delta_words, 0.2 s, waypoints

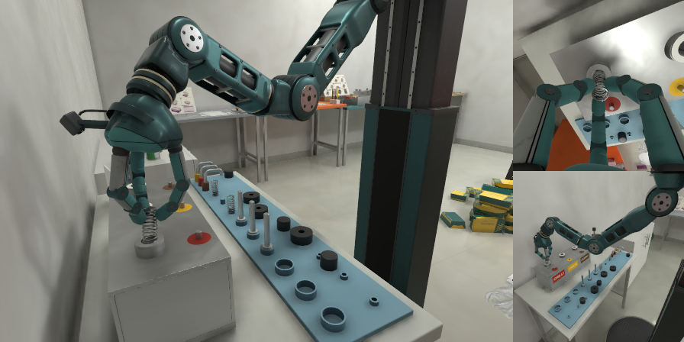R -163 180 385, -10 99 -7, 41 10 90, 17, tips 0 -14 152, 15 9 153, -16 9 152. Base. Camera 376, -1 31 95, 100 4 0

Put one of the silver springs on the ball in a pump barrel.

R left 5 down 3 near 5 tipaway 4 tipright 4 close 15t500506497i492495496m507496496 B500500500
